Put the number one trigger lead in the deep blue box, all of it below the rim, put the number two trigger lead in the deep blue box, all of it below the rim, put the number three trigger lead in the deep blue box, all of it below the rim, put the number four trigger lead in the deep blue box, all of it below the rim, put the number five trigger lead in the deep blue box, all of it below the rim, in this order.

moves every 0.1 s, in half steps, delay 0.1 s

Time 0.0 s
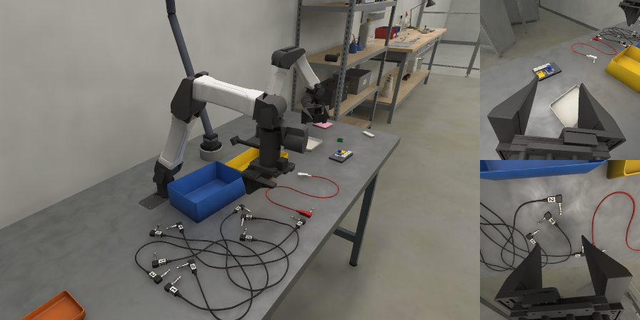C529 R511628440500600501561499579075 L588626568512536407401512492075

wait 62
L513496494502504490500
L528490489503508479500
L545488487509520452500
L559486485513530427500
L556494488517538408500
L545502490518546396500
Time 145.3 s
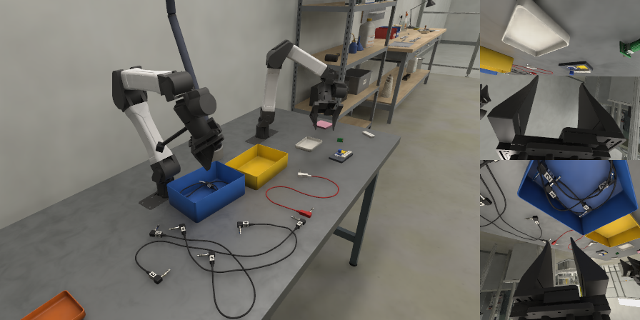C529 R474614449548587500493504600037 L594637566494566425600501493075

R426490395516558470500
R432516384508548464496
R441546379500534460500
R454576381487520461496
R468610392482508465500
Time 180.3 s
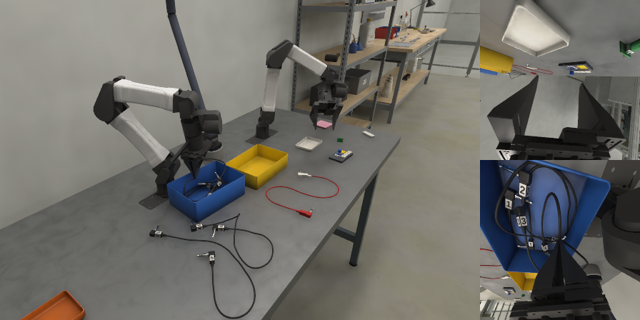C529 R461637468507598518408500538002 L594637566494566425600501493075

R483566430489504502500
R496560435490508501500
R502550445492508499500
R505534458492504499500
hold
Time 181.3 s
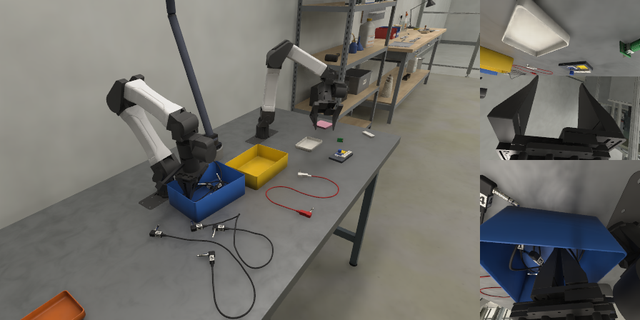C529 R457649455507599512411501546002 L594637566494566425600501493075

hold
hold
hold
hold
hold
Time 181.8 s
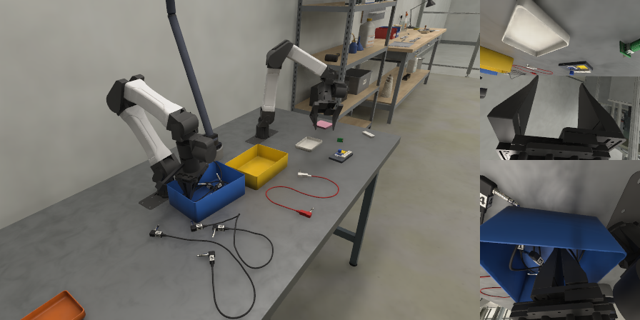C529 R457649455507599512411501546002 L594637566494566425600501493075

hold
hold
hold
hold
hold
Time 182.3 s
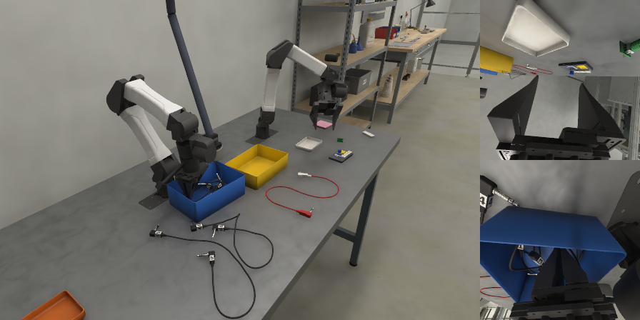C529 R457649455507599512411501546002 L594637566494566425600501493075

hold
hold
hold
hold
hold
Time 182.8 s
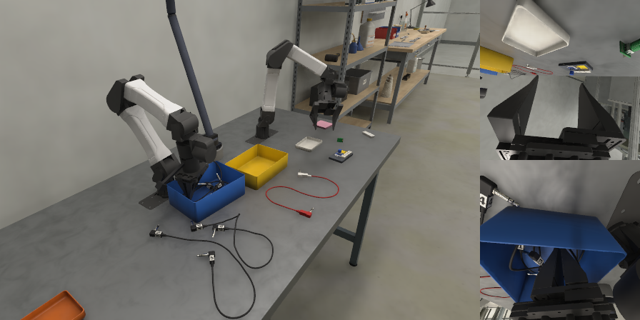C529 R457649455507599512411501546002 L594637566494566425600501493075

hold
hold
hold
hold
hold
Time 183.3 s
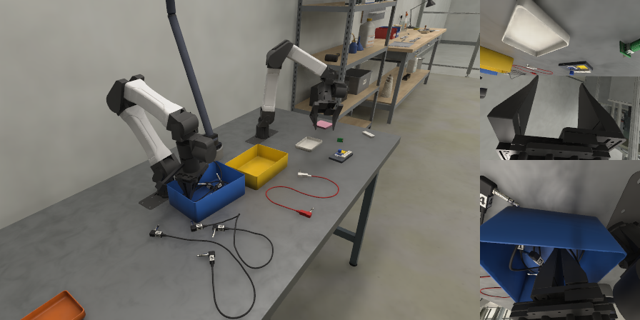C529 R457649455507599512411501546002 L594637566494566425600501493075

hold
hold
hold
hold
hold
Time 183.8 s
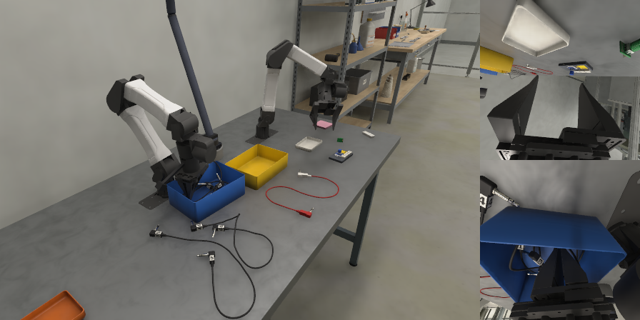C529 R457649455507599512411501546002 L594637566494566425600501493075

hold
hold
hold
hold
hold
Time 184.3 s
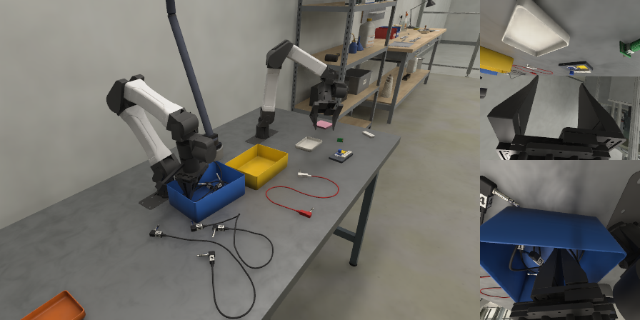C529 R457649455507599512411501546002 L594637566494566425600501493075

hold
hold
hold
hold
hold
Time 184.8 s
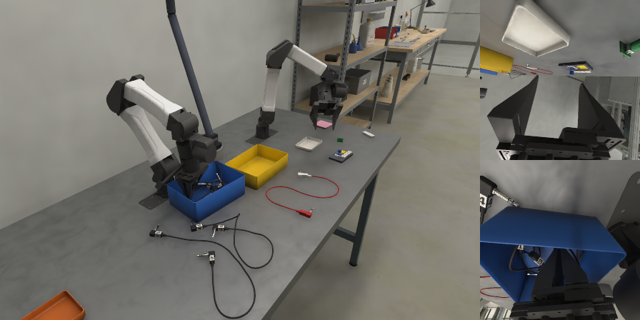C529 R457649455507599512411501546002 L594637566494566425600501493075

hold
hold
hold
hold
hold
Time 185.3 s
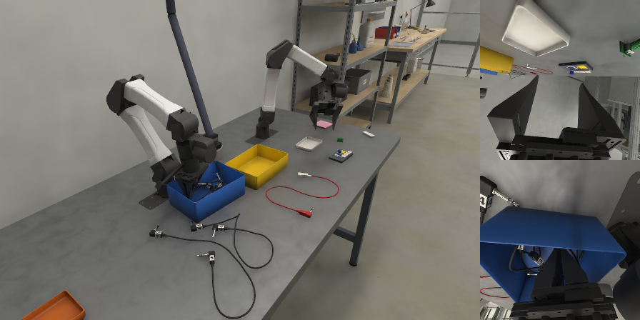C529 R457649455507599512411501546002 L594637566494566425600501493075

hold
hold
hold
hold
hold
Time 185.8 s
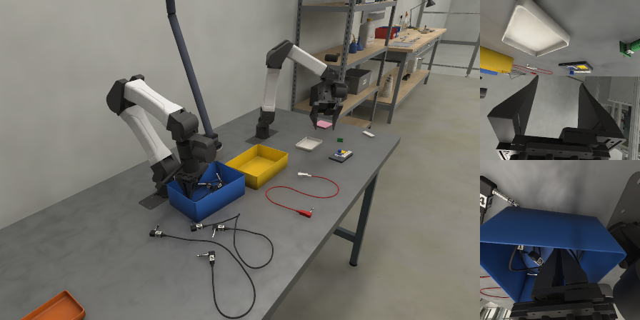C529 R457649455507599512411501546002 L594637566494566425600501493075

hold
hold
hold
hold
hold
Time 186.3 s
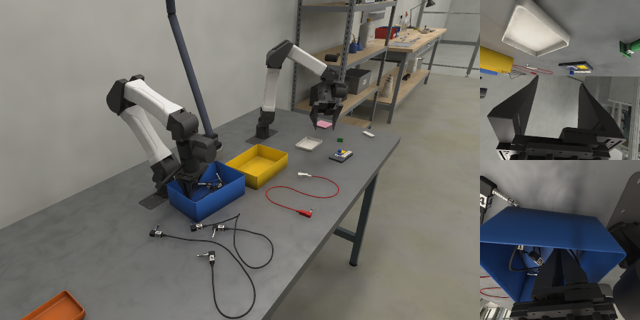C529 R457649455507599512411501546002 L594637566494566425600501493075

hold
hold
hold
hold
hold
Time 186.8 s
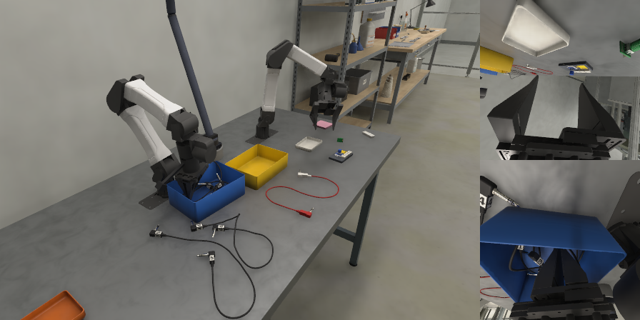C529 R457649455507599512411501546002 L594637566494566425600501493075

R495506497498498504522
hold
hold
hold
R497504500499500501504
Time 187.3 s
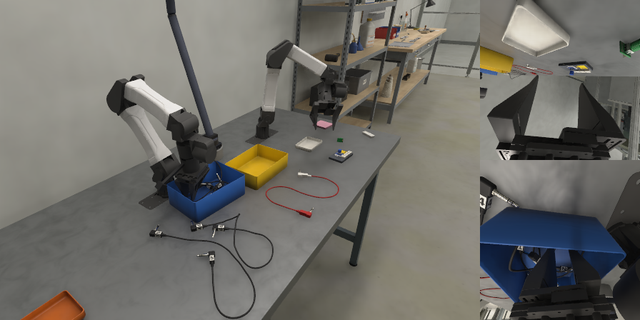C529 R457649455506599512411500545024 L594637566494566425600501493075

R502498506500498500500
R515490516503498500509
R531476529504498499500
R546454537506500498506
R559428536509500495500
